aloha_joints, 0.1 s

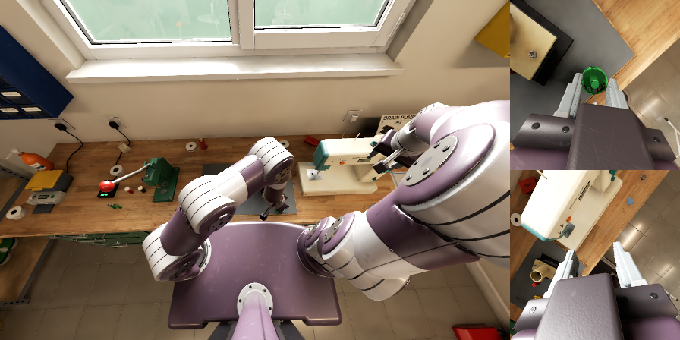R joints 42 -13 14 121 0 38 1, 305 -410 448, 27 -24 -93, -68 -74 -1, 56. L joints -54 49 25 104 0 -18 0, 294 -133 84, 19 -27 -94, -81 -59 0, 38. Torso joints 890. Base. Camera 9 -4 890, 52 -1 -86, -2 -100 0
[-0.941, 0.862, 0.442, 1.818, -0.004, -0.317, 0.006, 0.40, 0.733, -0.235, 0.238, 2.109, 0.004, 0.660, 0.010, 0.59, 0.890, 0.000, 0.000, 0.000]

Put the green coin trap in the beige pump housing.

[-0.940, 0.880, 0.447, 1.805, -0.003, -0.329, 0.003, 0.40, 0.733, -0.235, 0.238, 2.109, 0.004, 0.660, 0.010, 0.59, 0.890, 0.000, 0.000, 0.000]
